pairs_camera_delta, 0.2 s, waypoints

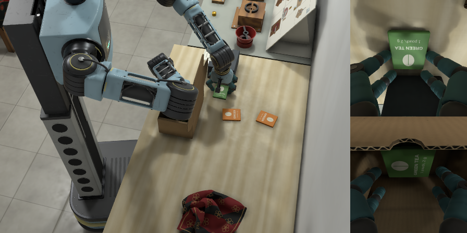R 35 -38 1573, 40 62 68, 26 -78 57, 83, tips 18 -50 131, 19 49 131, -19 49 131, -19 -49 131. L 190 -123 1688, 10 41 91, -96 -19 19, 51, tips 18 33 130, 19 -34 131, -19 -29 130, -19 29 130. Base. Camera 1311, -4 -59 -80

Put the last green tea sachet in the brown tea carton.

R: position x=-1 y=-18 z=-22 rotation rx=+0.4 ry=-0.6 rz=-0.2 grip=-1 thumb thumb_x=+0 thumb_y=+0 thumb_z=+0 index index_x=+0 index_y=+0 index_z=+0 middle middle_x=+0 middle_y=+0 middle_z=+0 ring ring_x=+0 ring_y=+0 ring_z=+0 | L: position x=+4 y=-11 z=-21 rotation rx=+0.0 ry=-0.6 rz=+0.5 grip=-16 thumb thumb_x=+0 thumb_y=-5 thumb_z=+0 index index_x=+0 index_y=+6 index_z=-1 middle middle_x=+0 middle_y=+0 middle_z=+0 ring ring_x=+0 ring_y=+0 ring_z=+0 | base forward=+0 left=+0 turn_left=+0.0
